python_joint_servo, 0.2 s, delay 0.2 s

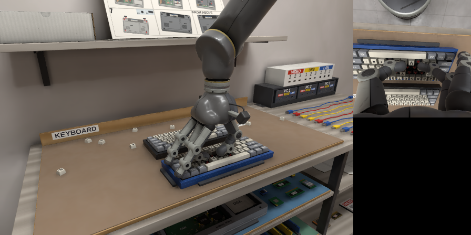R joints 47 23 36 126 -32 43 -75, 471 -106 50, 1 1 -100, 38 92 1, 26, tips 0 -25 158, 30 115 165, 0 23 160, -30 114 165. Torso joints 685. Base. Camera 203 349 352, 61 -71 -35, -76 -65 -2
arm.servo_j([0.826, 0.400, 0.634, 2.192, -0.563, 0.755, -1.306])
arm.gripper.move(0.026)
arm.move_thumb(0.000, -0.025, 0.158)
arm.move_index(0.030, 0.115, 0.165)
arm.move_middle(0.000, 0.023, 0.160)
arm.move_ring(-0.030, 0.114, 0.165)
torso.move(0.685)
base.move(0.000, 0.000, 0.000)

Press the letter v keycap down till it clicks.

arm.servo_j([0.856, 0.390, 0.656, 2.194, -0.529, 0.757, -1.342])
arm.gripper.move(0.043)
arm.move_thumb(0.000, -0.034, 0.158)
arm.move_index(0.030, 0.125, 0.157)
arm.move_middle(0.000, 0.032, 0.160)
arm.move_ring(-0.030, 0.123, 0.158)
